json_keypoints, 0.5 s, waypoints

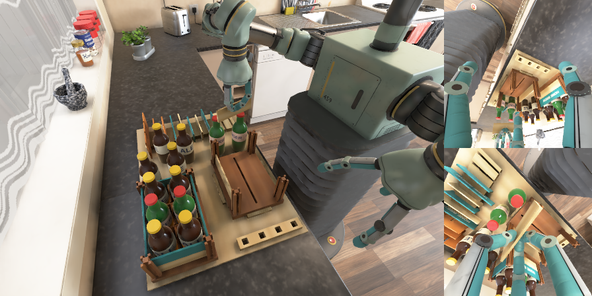R 420 -105 236, -1 1 -100, -12 99 1, 1, tips 0 -10 146, 5 5 144, -5 5 145. L 339 279 242, 13 -31 -94, 63 76 -16, 142, tips 0 82 147, 71 -41 147, -71 -40 147. Base. Camera 659 373 607, -26 -64 -72, -92 40 -2
{"right": {"points": [421.7, -105.7, 356.1, 421.5, -115.3, 236.1, 419.0, -94.9, 236.2], "thumb": [0.0, -10.4, 145.8], "index": [5.3, 5.3, 144.3], "middle": [-4.6, 5.1, 145.2]}, "left": {"points": [323.0, 316.1, 354.8, 389.4, 340.8, 228.6, 288.1, 217.1, 255.1], "thumb": [0.0, 82.4, 146.9], "index": [70.7, -40.7, 146.6], "middle": [-70.6, -40.5, 146.9]}, "base": [0.0, 0.0, 0.000]}

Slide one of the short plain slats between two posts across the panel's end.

{"right": {"points": [433.7, -77.8, 303.6, 429.3, -104.1, 183.6, 434.6, -51.5, 183.5], "thumb": [0.0, 17.4, 126.8], "index": [-23.5, -12.9, 117.4], "middle": [25.4, -15.0, 115.2]}, "left": {"points": [323.0, 316.2, 354.8, 389.5, 340.9, 228.5, 288.1, 217.2, 255.0], "thumb": [0.0, 82.3, 146.9], "index": [71.4, -40.8, 146.9], "middle": [-71.0, -40.6, 146.7]}, "base": [0.0, 0.1, 0.000]}
